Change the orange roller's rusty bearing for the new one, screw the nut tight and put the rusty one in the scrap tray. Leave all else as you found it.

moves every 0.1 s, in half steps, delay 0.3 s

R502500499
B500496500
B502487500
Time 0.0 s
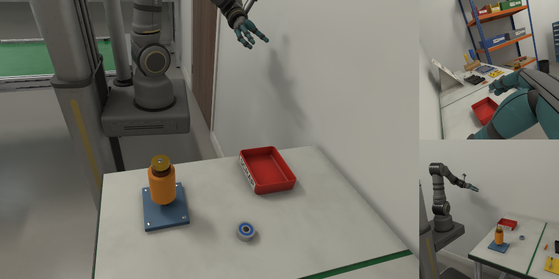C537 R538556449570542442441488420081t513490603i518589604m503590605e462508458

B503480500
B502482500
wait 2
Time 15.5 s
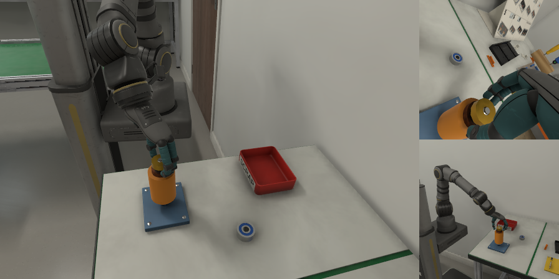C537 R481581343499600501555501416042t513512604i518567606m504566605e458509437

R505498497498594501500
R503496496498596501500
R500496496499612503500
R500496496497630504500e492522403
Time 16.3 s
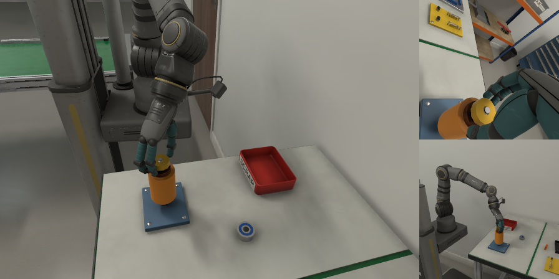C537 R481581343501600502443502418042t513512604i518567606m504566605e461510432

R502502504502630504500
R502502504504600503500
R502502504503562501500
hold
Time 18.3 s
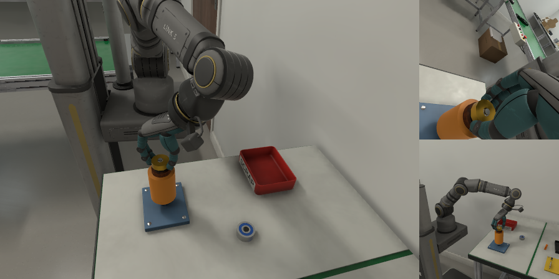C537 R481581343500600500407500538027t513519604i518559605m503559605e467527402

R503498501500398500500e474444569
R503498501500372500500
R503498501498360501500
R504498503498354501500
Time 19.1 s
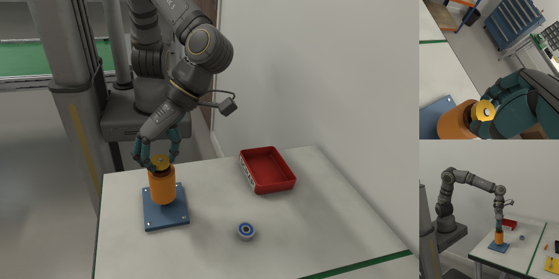C537 R481581343500600500422501438027t513519604i519558606m503558605e461513422

R502498504499398498500
R501498502497406499500
R500498500497410499500
R500498500499410498500
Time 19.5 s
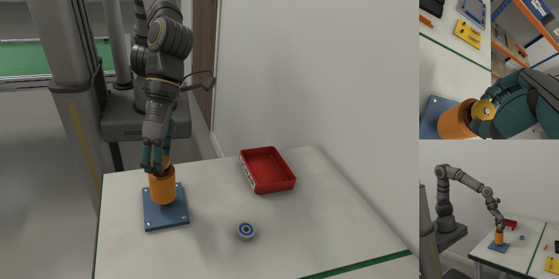C537 R481581343500600502484502401026t514520604i519559606m503559605e461508439

R500498500499400498500
R500498500501390497500
R502498499500378496500e454516425
R502498499500366496500
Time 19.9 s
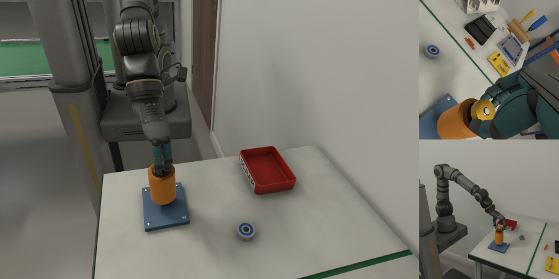C537 R481581343498600501537501407026t514520604i519559606m503559605e460508440

R502498499500358496500
R500498500501354497500
R500498500501352497500
R499498498502354499500
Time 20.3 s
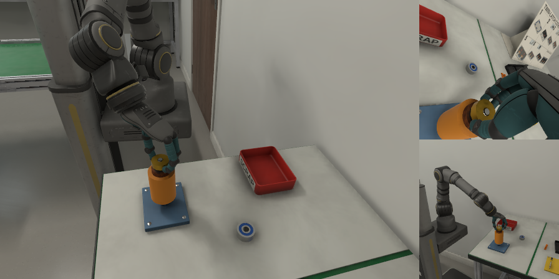C537 R481581343499600499589501454026t514519604i519558606m503559605e454510430

R499498498504372498500
R499500498504396500500
R500500500503432501500t498516496i498488497
hold
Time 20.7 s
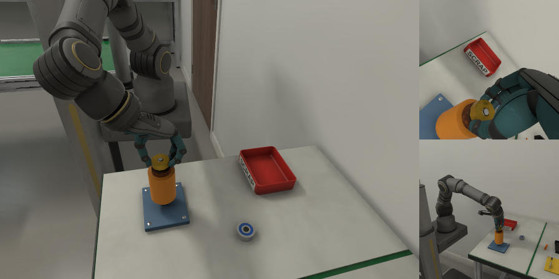C537 R481581343500600498593501538026t514519604i519558606m503558605e447521410

hold
R502498499502496499500
hold
hold
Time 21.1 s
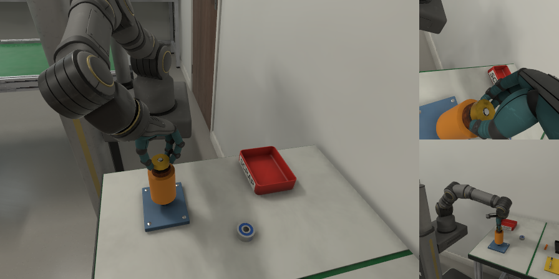C537 R481581343500600499572500569026t514519604i518558606m503558605e449529400

hold
R502500499501506502500t499510498i499491498m501496499
R502500499501516502500t500502500i500498500m500499500
R502498499501534502500t500499500i500501500m500501500e483484520
R502498499500556500500t500499500i500501500m500502500
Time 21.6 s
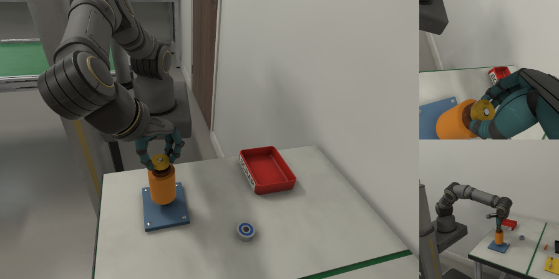C537 R481581343501600500571500570027t514519604i518558606m503558605e449530399

R504498500500588500500t500498500i500502500m500502500
R505498502502618499500t500498500i500502500m500502500
R504498503502636499500t500493500i500508499m500506500
R501500502502644499500t500493500i500506499
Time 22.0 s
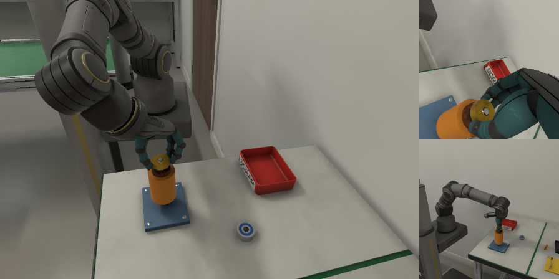C537 R481581343500600499582500558030t514518605i518561606m503560606e447527402

R500500500500646500500t500496500
R500500500499646498500t499500500i499500500
R500498500497636499500
R503498501497626499500
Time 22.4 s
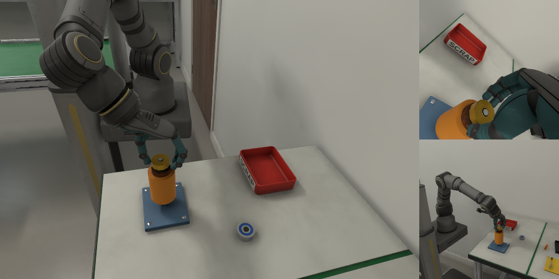C537 R481581343499600500599501489041t513512605i518566606m503565606e448515419

R502496499500614500500
R504496500499604498500
R505496497497596499500
R506498499498592501500
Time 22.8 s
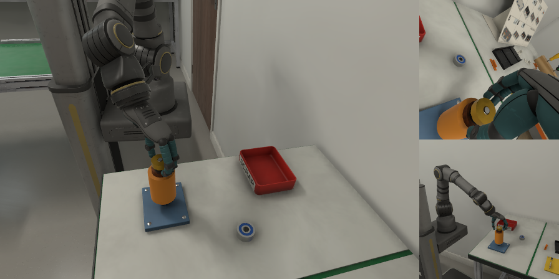C537 R481581343499600500561501420042t512512605i517567606m503566606e458509436

R505498497498596501500
R503496496498600501500
R502496495496610502500
R499496494497624504500e491520413
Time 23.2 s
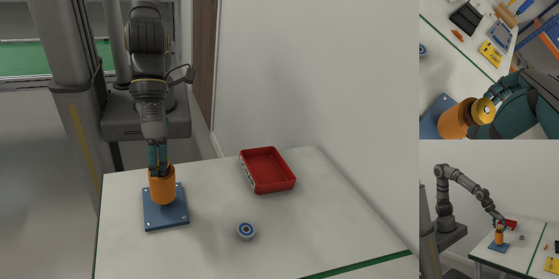C537 R481581344500600501507501400042t512512605i517566606m503566606e461508441

R500496496497636504500
R498496496499644503500
R500498500499646503500
R500500500502648504500e527570375
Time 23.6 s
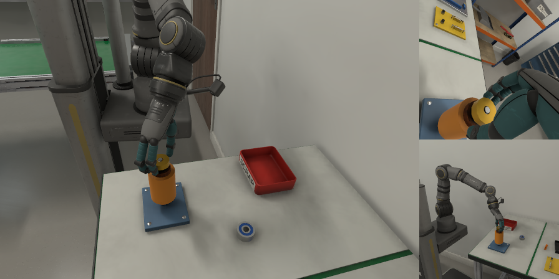C537 R481581343501600501447501415042t512512605i517566606m503566606e461509434

R501502502502636504500
R501502502504612503500
R502502504504580503500
R502502504503544501500
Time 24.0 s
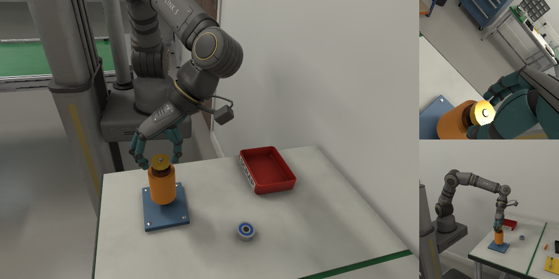C537 R481580342501600499401501483042t512512605i517566606m503566606e463517414

R502500504
hold
hold
hold
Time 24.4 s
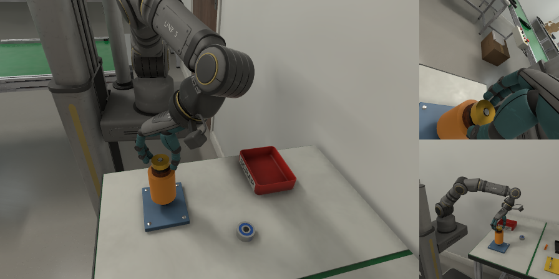C537 R481581343500600500407500536042t512512605i517566606m503566606e467526403

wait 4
Rt500505500i500495500m500494500
hold
Rt500505500i500494500
Rt500505500i500494500m500494500
Rt500505500i500494500m500494500
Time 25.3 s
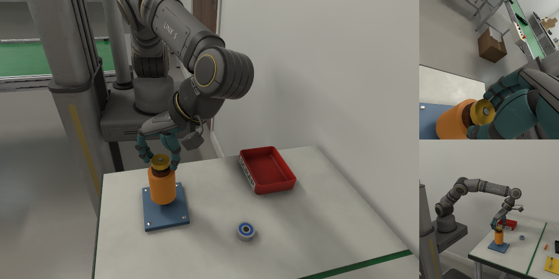C537 R481581343500600500408500538040t512513605i517566606m503566606e467526402

Rt500502500i500499500m500494500
Rt500504499i500496499m501499499
Rt501510498i500492498m501497498
Rt501516496i500488497m501495498
Rt502517496i500488497m500494498
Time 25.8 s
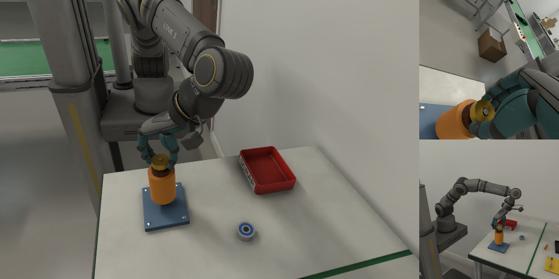C537 R481581343500600500408500538028t513518605i517560606m503559606e467526402

R500498500500490500500t501517496i500487497m500493498
R500498500500466500500
R501498502500432500500e482464540
R503498501500398500500t501512497i499492498m500496498
R503498501500372500500
R503498501500358500500t501513497i499491498
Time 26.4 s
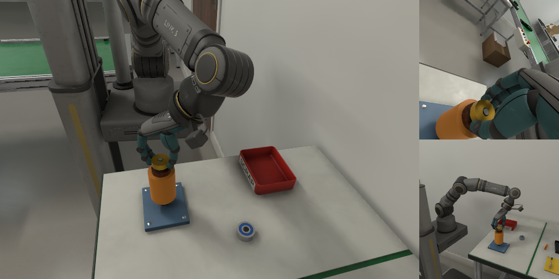C537 R481581343500600500404500528027t513519605i518558606m503558605e466525403

R504498503498354501500t502515497i499490498m501495499
R504498503500354500500t501517496i499489497
R502498504500360500500i499488497m501494499
R502500504500376500500
